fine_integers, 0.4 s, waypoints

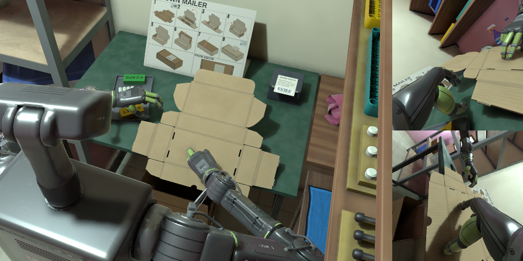R 470 -118 853, 59 3 -81, 39 86 32, 96, tips 15 -14 122, 23 105 125, 6 107 126, -10 40 66, -22 39 60. L 608 117 897, 32 -58 -75, -37 65 -66, 50, tips 15 -14 124, 24 -79 125, 6 -79 125, -10 -40 66, -21 -39 60. Base. Camera -257 -344 1889, 63 22 -75, 35 -94 2
47035,-11847,85253,6544,24427,2558,9600,1508,-1395,12217,2339,10451,12473,584,10692,12559,-994,4025,6610,-2162,3880,5995,60783,11706,89698,-7117,26978,-10168,5009,1520,-1398,12431,2359,-7923,12527,642,-7891,12500,-966,-4041,6645,-2113,-3922,5974,0,0,0

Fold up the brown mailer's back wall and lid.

46914,-11765,85249,5955,22249,3278,9600,1500,-1005,12312,2344,10591,12456,580,10687,12564,-1001,3973,6626,-2151,3885,6020,61858,11118,89491,-6520,26446,-11416,4999,1532,-1385,12431,2357,-7942,12529,606,-7904,12510,-970,-3999,6622,-2054,-3875,5980,-2,-23,3
